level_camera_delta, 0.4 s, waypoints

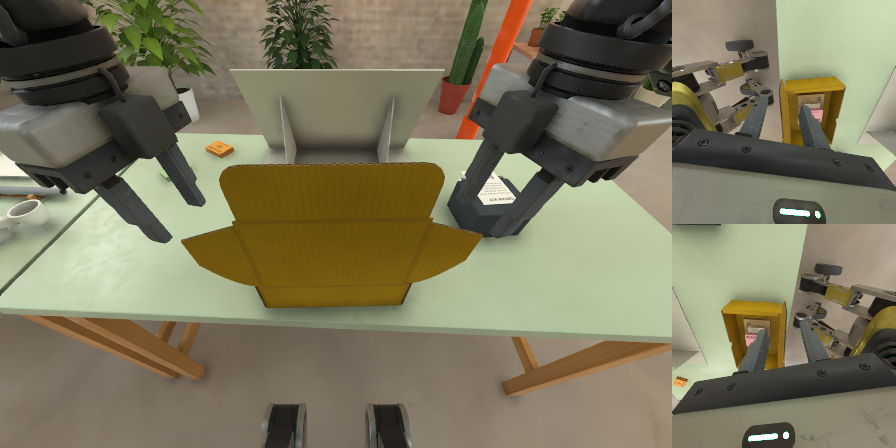R 160 186 191, -8 100 -3, 32 0 -95, 44. L -170 188 186, 8 100 -2, 29 0 96, 44. Base. Head 0 48. Camera 425, 0 74 67, 100 0 0

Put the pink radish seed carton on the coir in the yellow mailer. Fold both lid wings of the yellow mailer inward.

R496524501500499500500 L504524501 B500500500 E500500
